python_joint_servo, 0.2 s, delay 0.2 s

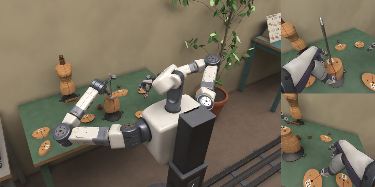R joints 117 52 -115 131 57 -54 107, 498 -100 926, 7 42 -91, 99 -10 4, 54, tips 15 0 124, 15 94 125, 6 44 74, -10 40 66, -21 39 59. L joints 73 53 -57 118 68 -71 67, 540 123 971, 0 -45 -89, -100 7 -4, 60, tips 15 4 124, 15 -98 125, 6 -44 67, -10 -40 59, -22 -41 54. Torso joints 567. Base. Camera -626 592 1889, 69 -42 -59, -51 -86 1
right.servo_j([2.036, 0.900, -2.004, 2.281, 0.988, -0.946, 1.875])
right.gripper.move(0.054)
right.move_thumb(0.015, 0.000, 0.124)
right.move_index(0.015, 0.094, 0.125)
right.move_middle(0.006, 0.044, 0.074)
right.move_ring(-0.010, 0.040, 0.066)
right.move_little(-0.021, 0.039, 0.059)
left.servo_j([1.277, 0.918, -0.989, 2.067, 1.191, -1.246, 1.168])
left.gripper.move(0.060)
left.move_thumb(0.015, 0.004, 0.124)
left.move_index(0.015, -0.098, 0.125)
left.move_middle(0.006, -0.044, 0.067)
left.move_ring(-0.010, -0.040, 0.059)
left.move_little(-0.022, -0.041, 0.054)
torso.move(0.567)
base.move(0.000, 0.000, 0.000)

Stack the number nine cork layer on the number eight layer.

right.servo_j([1.970, 1.191, -2.140, 2.360, 0.825, -0.856, 1.770])
right.gripper.move(0.053)
right.move_thumb(0.016, -0.001, 0.124)
right.move_middle(0.006, 0.043, 0.074)
right.move_ring(-0.010, 0.041, 0.066)
left.servo_j([1.300, 1.048, -0.912, 2.004, 1.376, -1.254, 0.994])
left.gripper.move(0.064)
left.move_thumb(0.015, 0.009, 0.124)
left.move_index(0.015, -0.102, 0.125)
left.move_middle(0.006, -0.044, 0.074)
left.move_ring(-0.010, -0.041, 0.064)
left.move_little(-0.021, -0.039, 0.057)
